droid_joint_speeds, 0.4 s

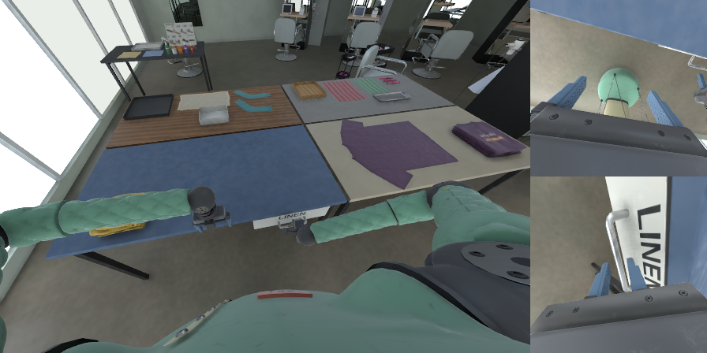R joints 42 53 -107 111 -8 -58 14, 510 -265 724, 58 0 -82, 82 0 58, 30. L joints 61 47 -97 130 56 -82 87, 481 120 972, 0 0 -100, 0 -100 0, 108. Torso joints 917. Base. Head -12 50. Camera 137 -17 1671, 62 -13 -77, -21 -98 0

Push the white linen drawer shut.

[0.00, 0.14, -0.04, 0.28, -0.05, -0.15, 0.00, 0.50, 0.00, 0.00, 0.00, 0.00, 0.00, 0.00, 0.00, 0.02, 0.001, 0.000, 0.000, 0.000, 0.00, 0.00]
